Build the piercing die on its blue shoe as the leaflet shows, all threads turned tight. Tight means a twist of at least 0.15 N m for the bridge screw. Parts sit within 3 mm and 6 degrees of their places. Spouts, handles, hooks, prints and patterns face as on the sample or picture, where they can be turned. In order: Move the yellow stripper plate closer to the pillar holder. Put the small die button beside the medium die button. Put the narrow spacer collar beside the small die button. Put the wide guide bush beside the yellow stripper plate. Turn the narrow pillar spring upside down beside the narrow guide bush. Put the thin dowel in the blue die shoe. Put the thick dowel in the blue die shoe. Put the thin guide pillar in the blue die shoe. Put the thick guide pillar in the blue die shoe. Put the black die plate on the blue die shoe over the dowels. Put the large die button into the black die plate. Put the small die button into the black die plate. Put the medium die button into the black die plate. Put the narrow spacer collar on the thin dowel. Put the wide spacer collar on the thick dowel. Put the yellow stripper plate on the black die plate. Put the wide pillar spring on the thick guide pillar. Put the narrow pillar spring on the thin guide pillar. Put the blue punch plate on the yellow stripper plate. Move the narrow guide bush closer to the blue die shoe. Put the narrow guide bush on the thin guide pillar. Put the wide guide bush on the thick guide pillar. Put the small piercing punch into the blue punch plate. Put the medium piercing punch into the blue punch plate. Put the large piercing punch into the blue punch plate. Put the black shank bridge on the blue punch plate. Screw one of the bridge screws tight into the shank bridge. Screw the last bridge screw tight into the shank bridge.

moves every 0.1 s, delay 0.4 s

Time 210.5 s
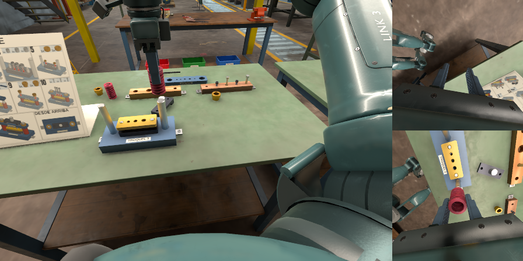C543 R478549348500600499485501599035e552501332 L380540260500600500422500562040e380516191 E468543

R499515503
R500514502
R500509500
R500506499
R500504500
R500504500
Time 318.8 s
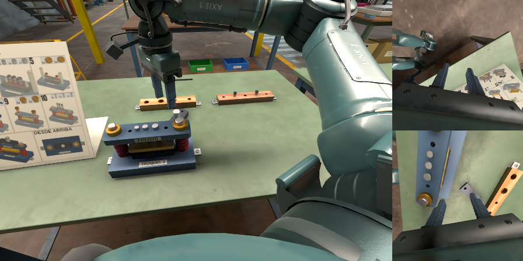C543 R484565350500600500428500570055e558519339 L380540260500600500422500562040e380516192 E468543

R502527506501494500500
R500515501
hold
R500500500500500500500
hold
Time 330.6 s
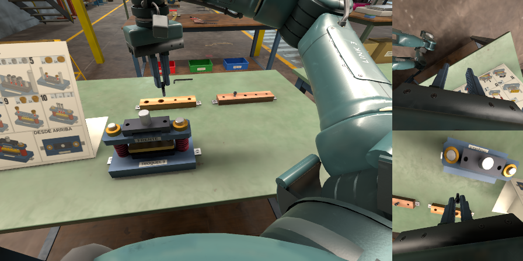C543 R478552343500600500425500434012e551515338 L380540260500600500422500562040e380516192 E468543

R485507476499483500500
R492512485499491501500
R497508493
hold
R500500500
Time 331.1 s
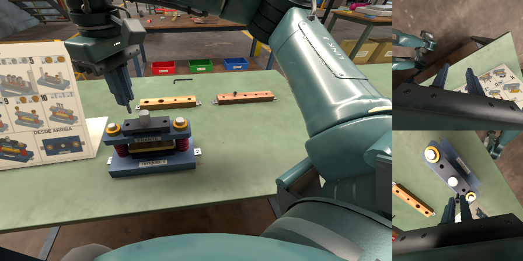C543 R464553325501600500467500405012e537513337 L380540260500600500422500562040e380516192 E468543

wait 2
R501502500
R501504500
R500505501
R500505500
R500505500
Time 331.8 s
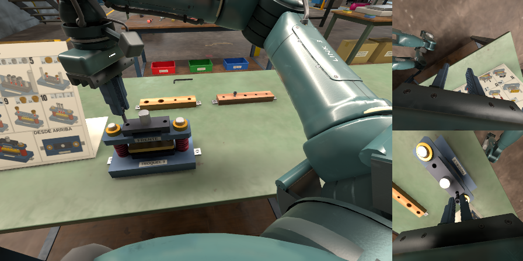C543 R463555323500600500470500405012e537515337 L380540260500600500422500562040e380516192 E468543

R500505500
R500506500
R501506500
R501506500
R500505500
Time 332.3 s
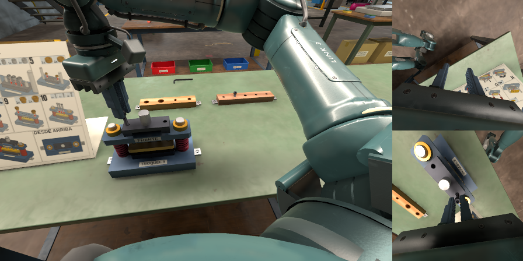C543 R463558323499600500470500405012e537516338 L380540260500600500422500562040e380516192 E468543

R499505500
R500506500
R500506500
R500505501
R500504500
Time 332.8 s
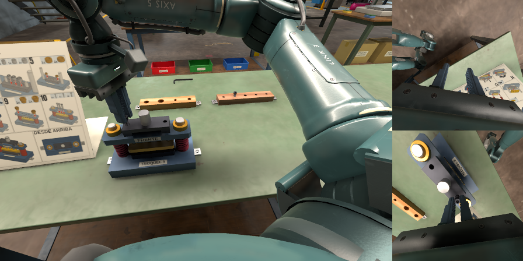C543 R463561323500600500470500405012e537518338 L380540260500600500422500562040e380516192 E468543

R500503500
hold
hold
R500503500500524500500e500494498
R500503500500549500500
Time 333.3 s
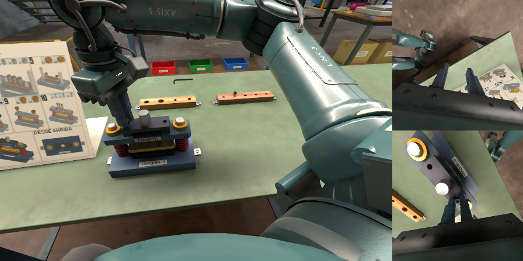C543 R463564323499600500470500405012e537519339 L380540260500600500422500562040e380516192 E468543

R500502500500558500500
R500502500500559500500
R500502500500559500500e500489496
R499502500500558500500
R499502500501559500500
R499502500501559500500e500488495
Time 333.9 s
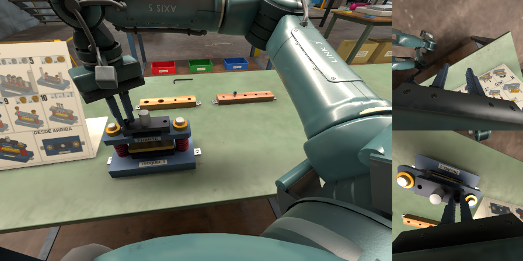C543 R463563324500600500411500455012e538515337 L380540260500600500422500562040e380516192 E468543

R499502500500559500500
R499501500500559500500
R499501500501559500500e500486493
R499501500501559501500
R499501500501559501500
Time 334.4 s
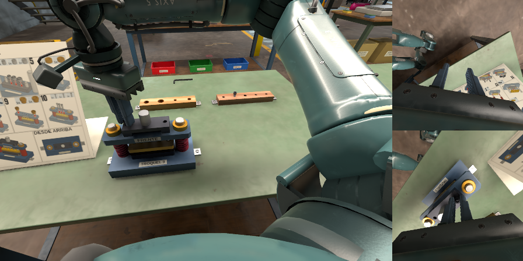C543 R464564324500600500420500560012e538509335 L380540260500600500422500562040e380516192 E468543

R498501500500558500500e499485491
R498501500500558500500
R498500500501559501500
R498500500501558501500
R498500500501558500500e497483487
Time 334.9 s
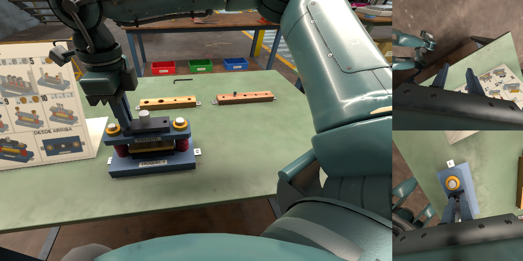C543 R464564323500600500518500598012e538502331 L379540260500600500422500562040e380516192 E468543

R498500500501558500500
R499500500501559500500
R499500500501559501500
R499499500501558500500e495482482
R499499500500558500500
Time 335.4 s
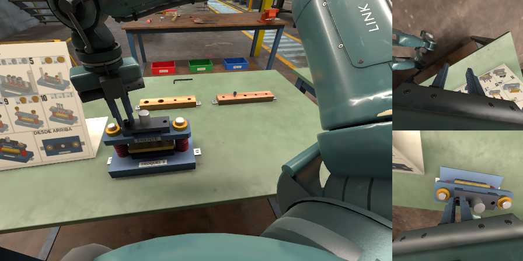C543 R464564323500600500596500528012e537493325 L380540260500600500422500562040e380516192 E468543

R499499500500554501510e497492491
R499499500500533500506
R500499500500512500500
R500500500
R500500500500495500500
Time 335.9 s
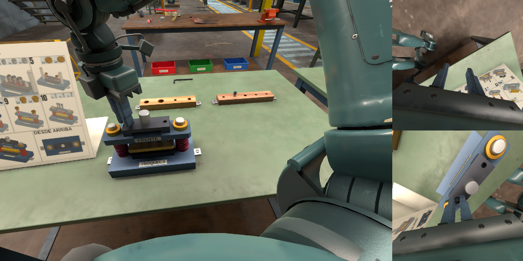C543 R463564324500600500570500428015e535486318 L380540260500600500422500562040e380516192 E468543

R500501500500474500500
R500501500500453500500
R501500500500444499500
R500500500500442499500
R500500500500441500500
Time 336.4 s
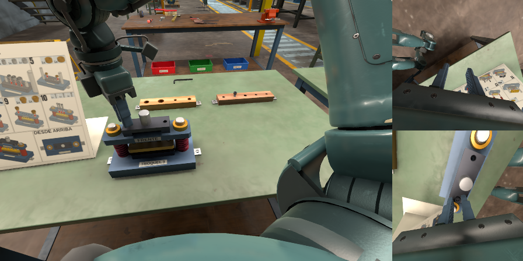C543 R463564323500600500580500440018e536487319 L380540260500600500422500562040e380516192 E468543

R500501501500441500500
R500501501500441500500
R500500500499441500500e502513509
R500500500499441500500
R500500500500441500500
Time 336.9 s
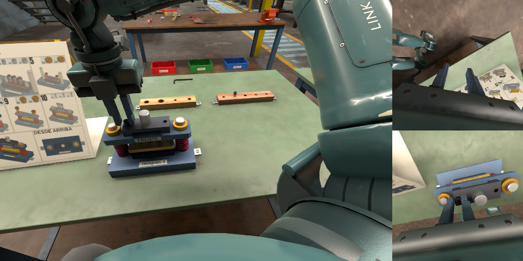C543 R463564323500600500594500535018e538496327 L380540260500600500422500562040e380516192 E468543

R500501500500442500500
R500501500500442500500
R500500500500441499500e500511506
R501500500500441499500
R500500500500441500500
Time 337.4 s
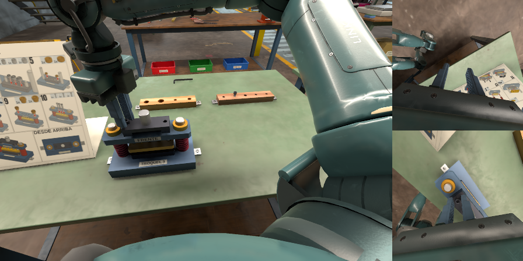C543 R463564323500600500509500600018e538504333 L380540260500600500422500562040e380516192 E468543

R500500500499441500500e500511505
R500500500499441499500
R500500500500441500500
R500501500500441500500e499509503
R500501500500441499500
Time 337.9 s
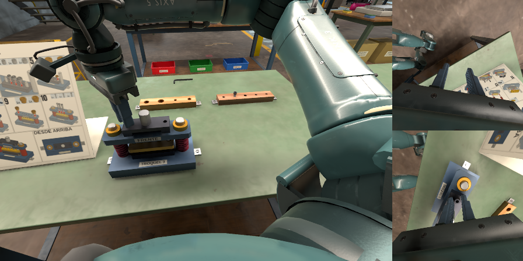C543 R463564323500600500414500551018e538511336 L380540260500600500422500562040e380516191 E468543

R500500500500441499500
R500500500499441500500
R500500500499442500500e499509503
R500500500500446500500
R500500500500466499500
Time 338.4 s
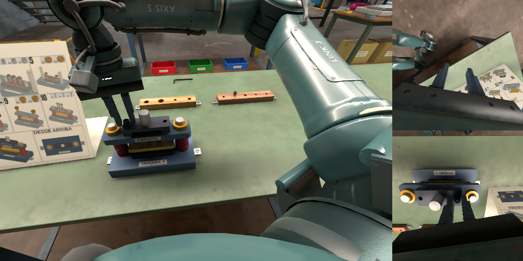C543 R463564323500600500417500445018e537517338 L380540260500600500422500562040e380516192 E468543

R500500500500488499500
R500500500500498500500
hold
R500500500500500500482
hold
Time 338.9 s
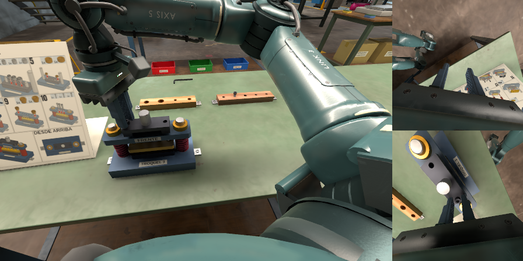C543 R463564323500600500476500403018e536520339 L380540260500600500422500562040e380516191 E468543

hold
hold
R500501500500505500500
R500501500500525500500
R500501500500547500500e502492498
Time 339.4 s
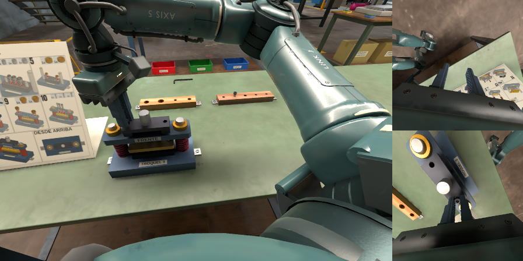C543 R463564323500600500477500403012e536520339 L380540260500600500422500562040e380516192 E468543

R500501500501557500500
R500501500501558500500
R500500500501558501500e502488496
R500500500501559501500
R499500500500559500500
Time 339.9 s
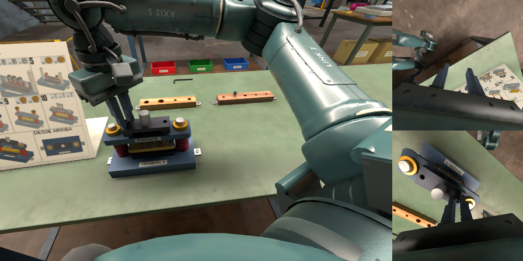C543 R463564323500600500426500433012e537518338 L380540260500600500422500562040e380516192 E468543

R499500500500559500500
R499500500501559501500e502487495
R499500500501559501500
R499500500501559501500
R499500500501559501500e500487494
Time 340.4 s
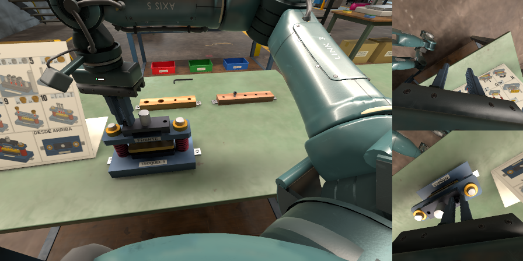C543 R463564323500600500407501537012e538512336 L380540260500600500422500562040e380516192 E468543

R499500500501559501500
R498500500501559501500
R498500500500559500500e499485491
R498500500500558501500
R498500500501558501500
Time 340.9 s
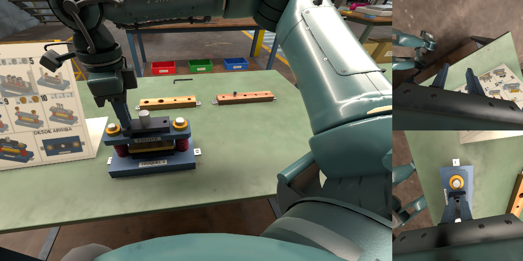C543 R464564323500600500493500600012e538506333 L380540260500600500422500562040e380516192 E468543

R499500500501559500500
R499500500501559500500e497483488
R499500500501559500500
R499500500501559500500
R499500500500559500500
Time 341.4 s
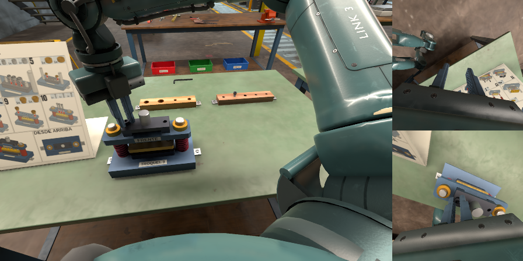C543 R464564323500600500592500540012e538498329 L380540260500600500422500562040e380516192 E468543

R499499500500558500500e495483483
R499499500501554500510
R499499500501534500506
R499499500500512500500
hold
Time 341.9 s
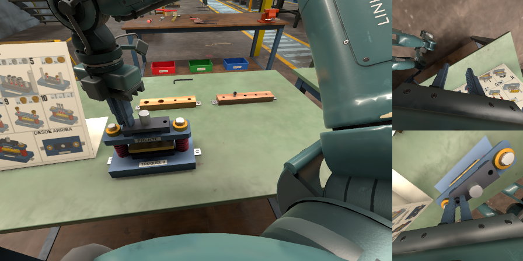C543 R464564323500600500583500444012e536489321 L379540260500600500422500562040e380516191 E468543

R501501500500495500500
R501500500500475500500
R500500500500453500500
R500500500500443500500
R500501500500441500500
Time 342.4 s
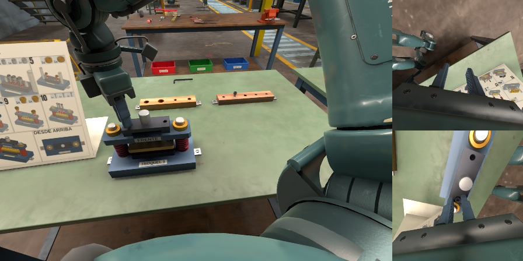C543 R463564323500600500564500423018e535487319 L380540260500600500422500562040e380516192 E468543

R500501500500441500500
R500500501500442500500e502514511
R500500500500441499500
R500500500500441499500
R500501500500442500500
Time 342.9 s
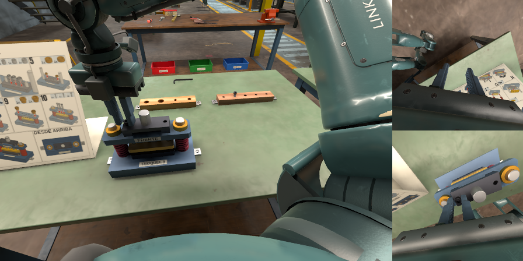C543 R463564323500600500599500514018e538495327 L380540260500600500422500562040e380516192 E468543

R500500500499441500500e501512508
R500500500499441500500
R500500500500441500500
R500501500500441500500
R500500500500441499500e499511505
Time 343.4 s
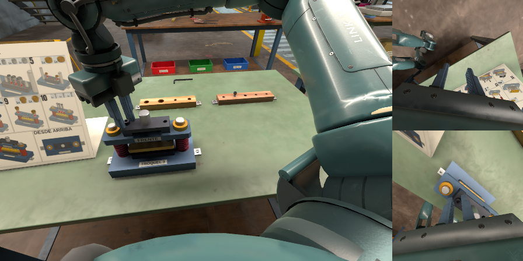C543 R463564323500600500530500595018e538503332 L380540260500600500422500562040e380516191 E468543

R500500500500441499500
R500500500499441500500
R501501501499442500500e500510504
R500501501500442500500
R500500499500441499500
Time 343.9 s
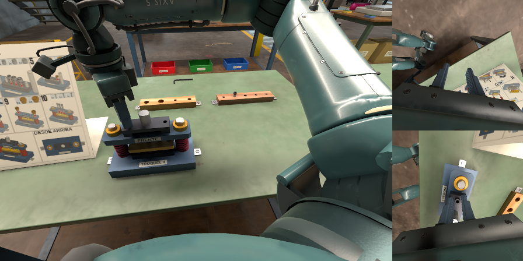C543 R463564323500600501427500569018e538510335 L380540260500600500422500562040e380516192 E468543

R500500500500441499500
R500500500499441500500
R500500500499441500500e499507502
R500500500500441500500
R500500500500445500500
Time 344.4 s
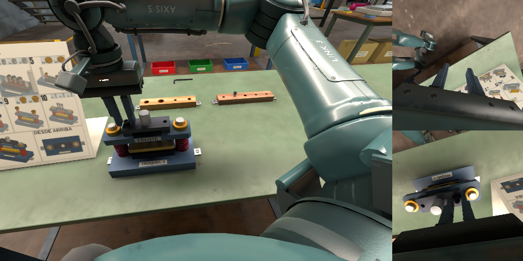C543 R463564323500600500406500465018e537516338 L380540260500600500422500562040e380516192 E468543

R500501500500466499500
R500500500500488499500
R500500499500498500500
R500500500
R500500500500501500482
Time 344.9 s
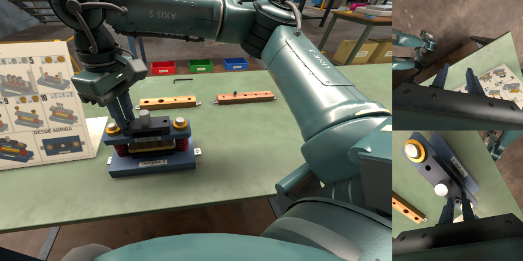C543 R463564323500600500475500403018e537521339 L380540260500600500422500562040e380516191 E468543

R500500500
hold
hold
R500500500500504500500
R500500500500525500500
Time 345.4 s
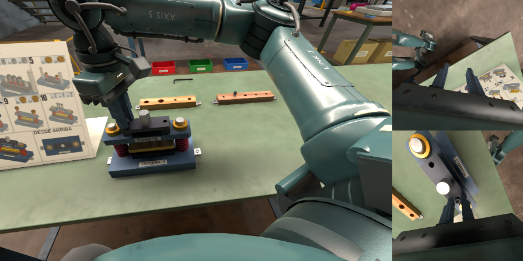C543 R463564323500600500477500403012e536521339 L380540260500600500422500562040e380516192 E468543

R500500500500547500500e502491498
R500500500501556500500
R500500500501558500500
R500500500501559501500
R500500500501559501500e502488496
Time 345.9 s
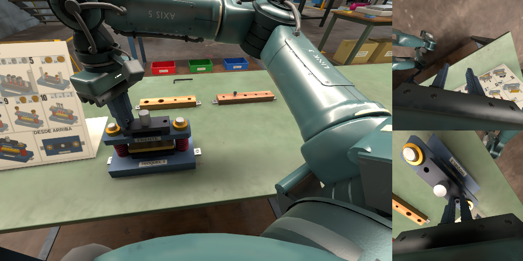C543 R463564323500600500443500418012e537519338 L380540260500600500422500562040e380516191 E468543

R499500500500559500500
R499500500500559500500
R499500500501559501500e501488495
R499500500501559501500
R499500500501559501500
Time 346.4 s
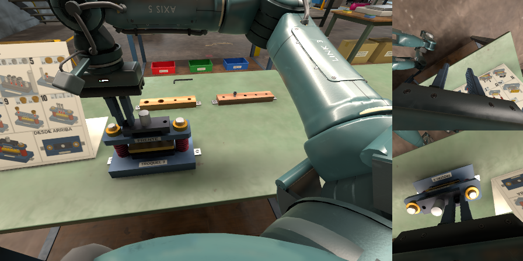C543 R463564324500600500401500515012e538514337 L380540260500600500422500562040e380516192 E468543

R499500500500559501500e500487494
R499500500501559501500
R498500500501559500500
R498500500500558500500
R498500500501559501500e500485491
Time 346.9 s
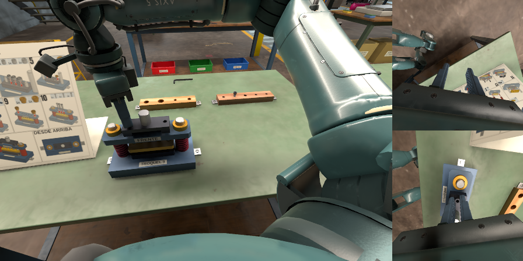C543 R464564323500600500471500596012e538507334 L380540260500600500422500562040e380516192 E468543

R498499500501559501500
R499499500501559501500
R499499500501559501500e498484489
R499499500501559500500
R499499500500558500500
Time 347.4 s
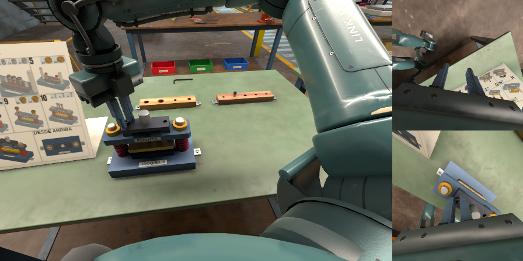C543 R464564323500600500573500568012e538500330 L379540260500600500422500562040e380516192 E468543

R499499500500558500500e496483485
R499499500500559500500
R499499500501555500510
R499499500501534500506
R500499500500508500500
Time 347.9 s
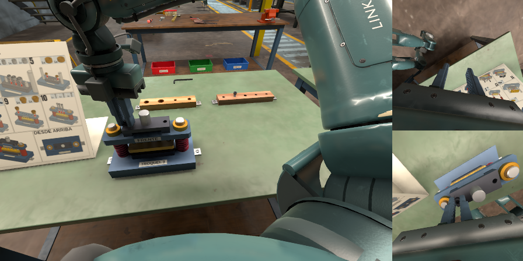C543 R464565323500600500593500464012e537492323 L380540260500600500422500562040e380516191 E468543

R500500500500477500500
R500501500500453500500
R501501500500443499500
R501500501500441499500
R500500500500441500500e503514512
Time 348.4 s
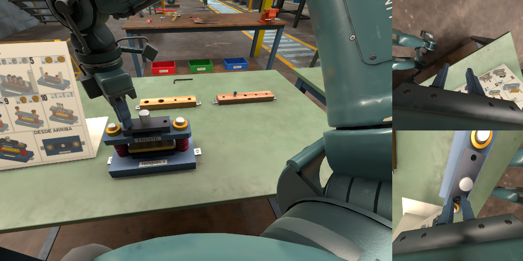C543 R463564323500600500574500432018e536489321 L380540260500600500422500562040e380516192 E468543

R500501500499441500500
R500501500500441499500
R500500501500441500500
R500500500499441500500e501513508
R500500500499441500500
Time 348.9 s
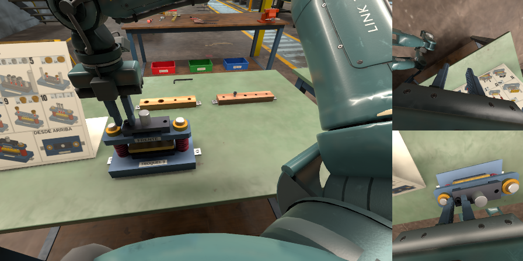C543 R463565323500600500593500536018e538497328 L380540260500600500422500562040e380516192 E468543

R500500500500441500500
R500501500500442500500
R500501500500442500500e499510505
R500500500500441500500
R500499500500441499500
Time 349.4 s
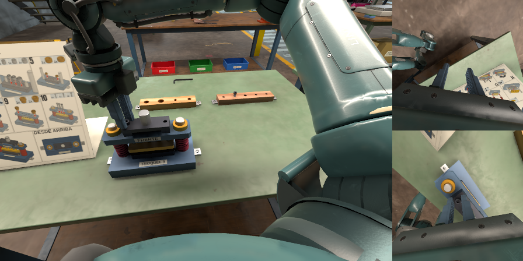C543 R463564323500600500508500600018e538505333 L380540260500600500422500562040e380516192 E468543

R500500500500441499500
R500501500499441500500
R500501500499441500500e500510504
R500500500500441499500
R500500500500441499500
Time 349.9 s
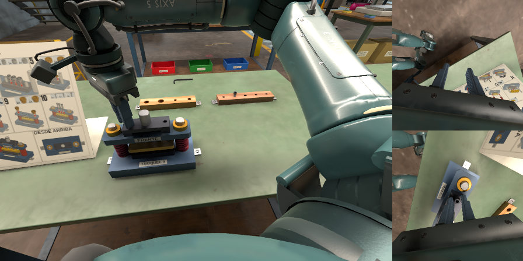C543 R463564323500600500414500551018e538512336 L380540260500600500422500562040e380516192 E468543

R500501500499441500500
R500500500499441500500e500507502
R500500500500441500500
R500500500500445500500
R500500500500466499500
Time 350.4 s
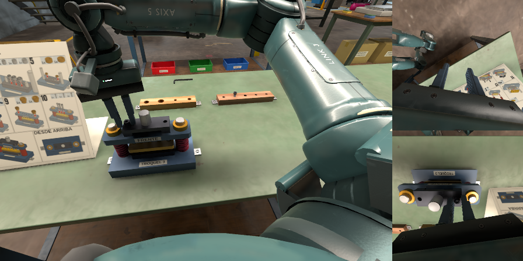C543 R463565323500600500417500445018e537518338 L380540260500600500422500562040e380516192 E468543

R500500500
hold
R501500500500500500500
hold
R500500500500500500482
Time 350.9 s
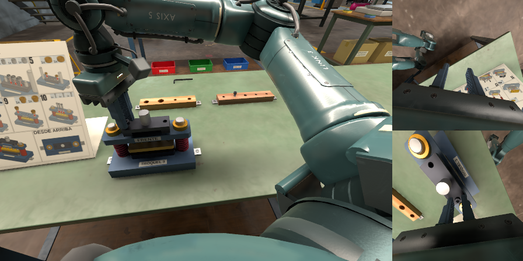C543 R463564323500600500477500403018e536521339 L380540260500600500422500562040e380516192 E468543

hold
hold
hold
R500500500500504500500
R500500500500525500500
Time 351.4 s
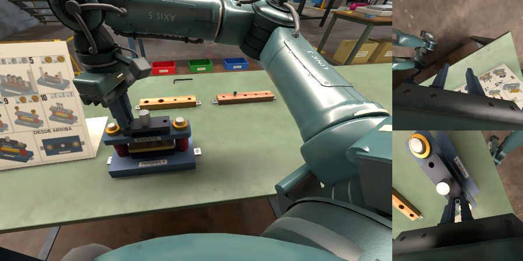C543 R463564323500600500477500403012e536521339 L380540260500600500422500562040e380516192 E468543

R500500500500547501500e502491498
R500500500501557501500
R499500500501559500500
R499500500500559500500
R499500500501558500500e502488496
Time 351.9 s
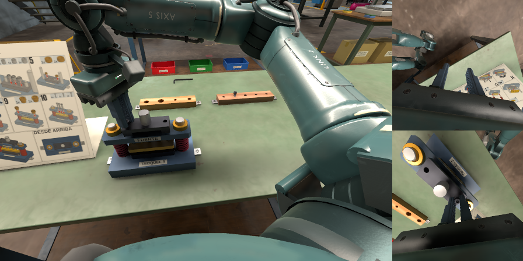C543 R463564323500600500443500418012e537519339 L380540260500600500422500562040e380516192 E468543

R499500500501558500500
R499500500501559501500
R499500500501559501500
R499500500501559501500e502487495
R499500500500559501500
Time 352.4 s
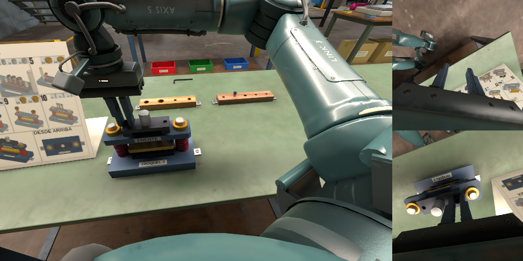C543 R463565323500600500401501515012e537514337 L379540260500600500422500562040e380516192 E468543

R499500500501559501500
R499500500501559501500e500486493
R499500500501559501500
R499500500501558500500
R499500500500558500500e499486492
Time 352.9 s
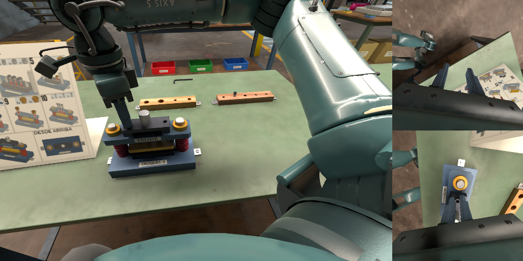C543 R464565323500600500470500596012e538508335 L380540260500600500422500562040e380516192 E468543

R499500500501559501500
R499500500501559500500
R499500500500559500500
R499499500501559500500e498484488
R499499500501559500500
